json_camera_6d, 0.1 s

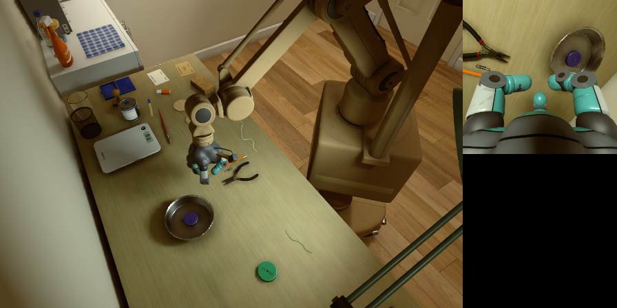R -75 63 920, 4 83 56, -88 29 -37, 29, tips 0 -25 109, 22 12 110, -22 12 110. Camera 1608, -4 -63 -77
{"arm": {"position": [-0.075, 0.063, 0.920], "rotation": [0.473, 0.476, -0.742, -0.880, 0.295, -0.372], "gripper": 0.029, "thumb": [0.000, -0.025, 0.109], "index": [0.022, 0.012, 0.110], "middle": [-0.022, 0.012, 0.110]}}

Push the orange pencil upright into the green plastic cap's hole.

{"arm": {"position": [-0.066, 0.045, 0.936], "rotation": [0.761, 0.372, -0.531, -0.647, 0.487, -0.587], "gripper": 0.029, "thumb": [0.000, -0.025, 0.110], "index": [0.022, 0.012, 0.110], "middle": [-0.022, 0.012, 0.110]}}
